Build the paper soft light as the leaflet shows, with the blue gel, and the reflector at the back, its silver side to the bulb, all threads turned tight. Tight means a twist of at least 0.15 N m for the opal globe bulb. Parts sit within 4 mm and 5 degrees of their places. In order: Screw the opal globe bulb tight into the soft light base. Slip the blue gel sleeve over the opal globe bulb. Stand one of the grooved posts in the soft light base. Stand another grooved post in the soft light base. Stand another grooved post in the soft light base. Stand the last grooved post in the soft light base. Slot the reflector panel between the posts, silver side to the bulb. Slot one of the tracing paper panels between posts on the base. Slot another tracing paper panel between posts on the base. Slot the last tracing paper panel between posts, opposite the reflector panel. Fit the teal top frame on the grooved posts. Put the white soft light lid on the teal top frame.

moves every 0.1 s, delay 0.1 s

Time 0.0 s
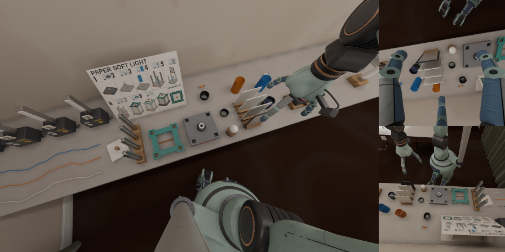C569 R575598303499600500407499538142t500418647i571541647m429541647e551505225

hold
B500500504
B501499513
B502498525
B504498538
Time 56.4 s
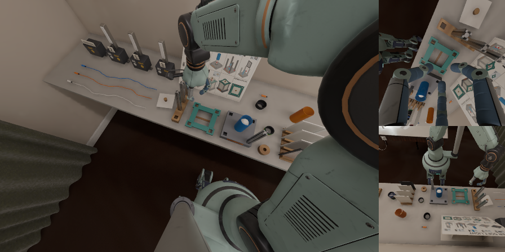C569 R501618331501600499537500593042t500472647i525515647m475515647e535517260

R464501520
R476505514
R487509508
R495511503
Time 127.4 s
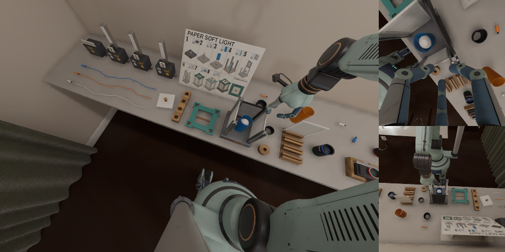C569 R591623311496600499598504521034t500475647i522513647m479512647e561511246

R550504493500470498500
R549505494500470499500
R550504494500471499500
R551504494500474499500
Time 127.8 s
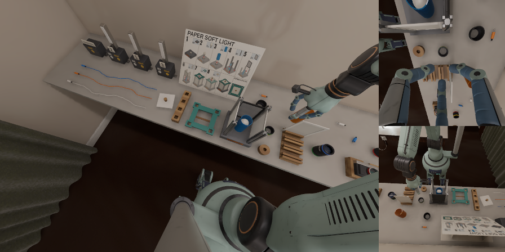C569 R613624307498600499578502562034t500475647i522513647m479513647e569514250

R550504493501477499500
R549505493501480499500
R546505494500483499500
R536508496500486499500
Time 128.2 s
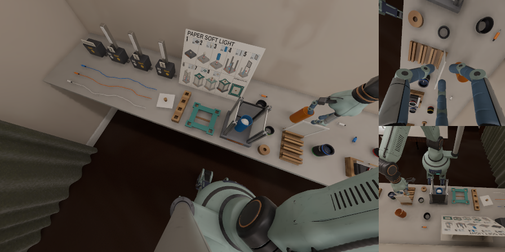C569 R635626304498600500552501586034t500475647i522513647m479513647e580520253

R523511497500489499500
R510512499
R502511500500498499500
R500507500
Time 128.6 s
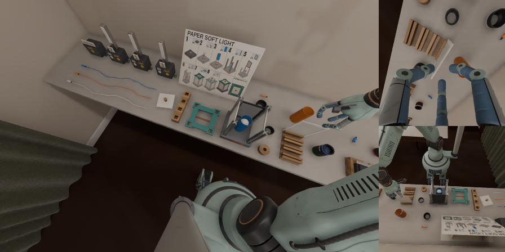C569 R647631303499600500538501593034t500475647i522513647m479513647e587524255

R500504500
hold
hold
hold
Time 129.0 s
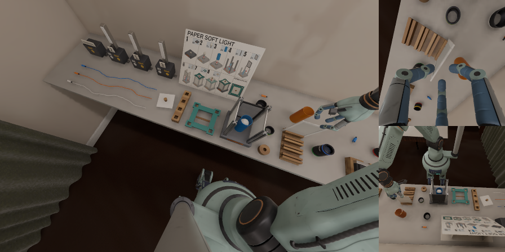C569 R647633303500600500537500593034t500475647i522513647m479513647e588525256

R499506500t500505500i496497500m504497500
R500514499500501500500
R500518500t500503500i498499500m502499500
R500519500t500504499i495497498m505497498
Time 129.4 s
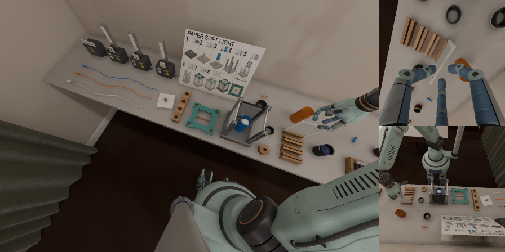C569 R647637303500600500538500593027t500479647i519511647m482510647e589526257

R500515500t500505500i496498500m505498500
R500511500
R500506500t500504501i497498501m503498501
Rt500505500i496498500m504497500
